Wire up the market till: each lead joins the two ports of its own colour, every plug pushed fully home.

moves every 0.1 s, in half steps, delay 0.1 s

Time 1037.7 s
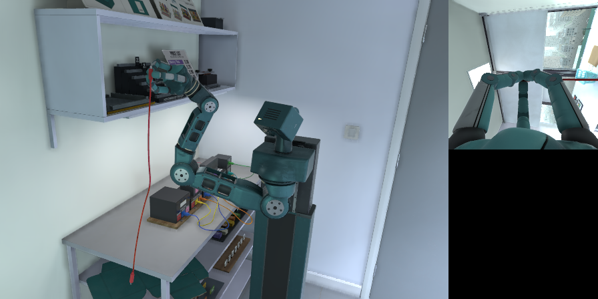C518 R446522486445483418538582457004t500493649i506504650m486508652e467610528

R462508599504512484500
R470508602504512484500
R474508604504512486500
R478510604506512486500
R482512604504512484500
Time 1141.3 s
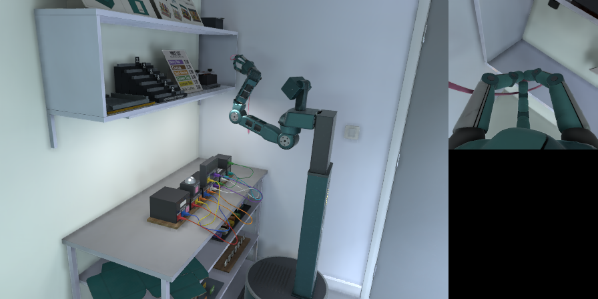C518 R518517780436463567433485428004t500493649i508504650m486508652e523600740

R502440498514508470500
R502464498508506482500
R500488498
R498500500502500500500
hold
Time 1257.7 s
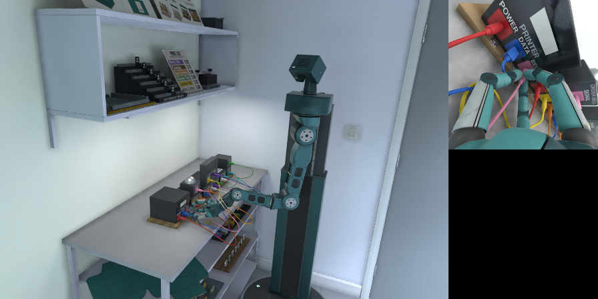C518 R466700619412532534516453587005t500489651i509505651m490506651e585678618

hold
R486500506
R484500508
hold
R484500506
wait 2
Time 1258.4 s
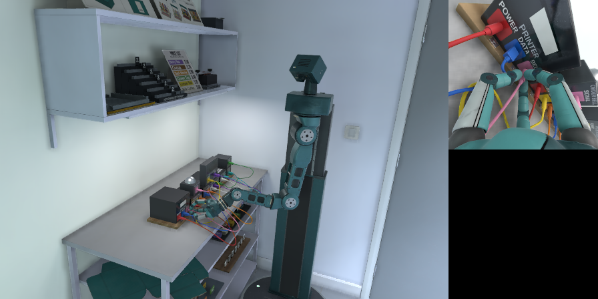C518 R466700619412533534516453587005t500489651i509505650m490506651e585678618

R480500508t500528481i467481470m534480469
R476500508t500529479i466480467m536479467
hold
hold
R476502510
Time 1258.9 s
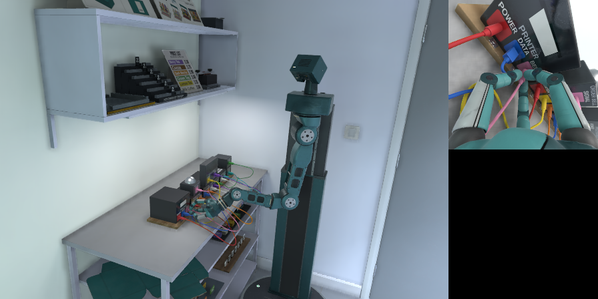C518 R465699619412532534516453587005t500489651i508505650m490506650e584678618

R472502512
hold
R480502508500502500500
hold
hold
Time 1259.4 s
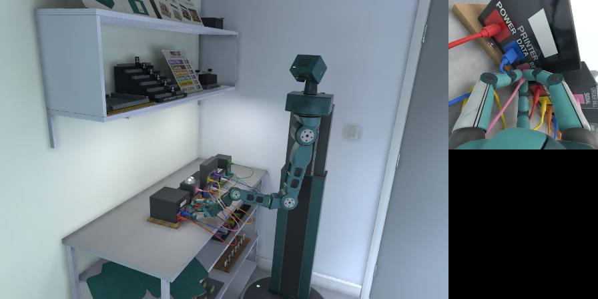C518 R464699620412532534517453587005t500489651i508505650m490506650e583678618

R490500504i466481468
R498500502t500521486i475485479m527484478
R500500500t500503497i494496495m508495494
R502500500t500490501i509505501m493504501
R504500498t500489502i512507502m490506502
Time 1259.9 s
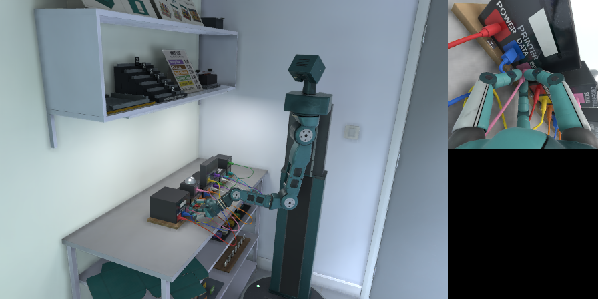C518 R465699620412532535517453587007t500487651i509505650m489506650e584678618

R510500496t500489502i512507503m489506502
R522498490t500492502i506504502m494503501
R536498483t500494502i501501501m499501501
R554492477t500496501
R568482473
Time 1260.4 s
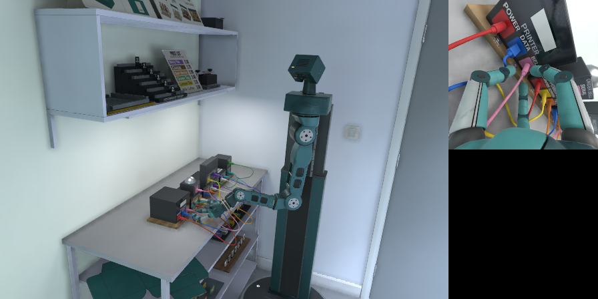C518 R473699616412532535517453587031t500474653i520512653m480512653e592679618

R570460471t500502500
R560444475t500504500
R534460487t500504500
Rt500502500
R500500500t500501500
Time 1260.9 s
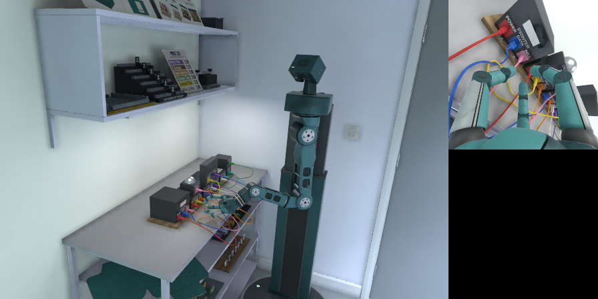C518 R485689611412532535517453587029t500477653i520511653m480511653e602678620

Rt500500499
R502494500t500498500i501501500m499501500
R506468498t500493500i506504500m494503500
R510440496500500502500t500488500i511506500m489506500
R512426494500500504500t500487500i512507500m488507500
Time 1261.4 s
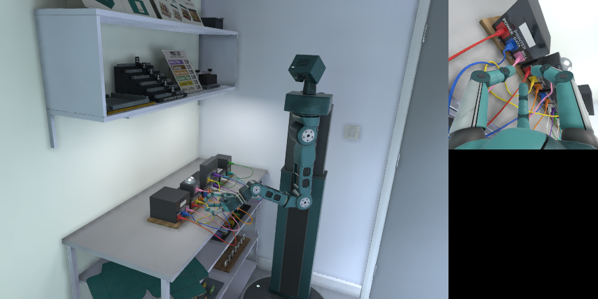C518 R486685611412532535517453587036t500473653i523513653m477513653e601678620

R514424494
R514426494500500504500
R512430494
R508458496
R502486500
